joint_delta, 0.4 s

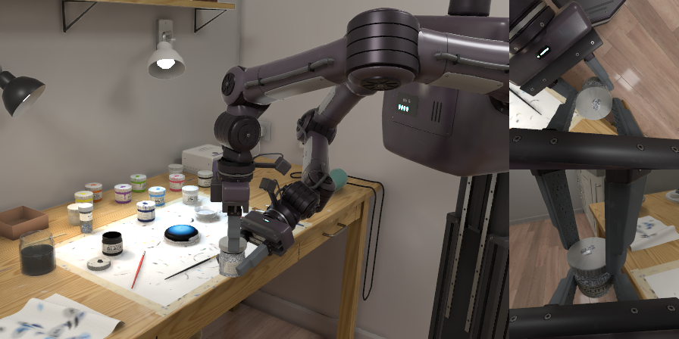R joints 0 49 -58 119 31 -27 -150, 460 -98 122, 86 31 -41, 34 -94 0, 46. L joints 99 -8 -111 74 -70 14 152, 460 -98 173, 0 0 -100, 36 93 0, 51. Torso joints 754. Camera 812 731 576, -41 -87 -28, -91 41 5

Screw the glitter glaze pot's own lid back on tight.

R500499500496500502501491 L500500500500500501500491
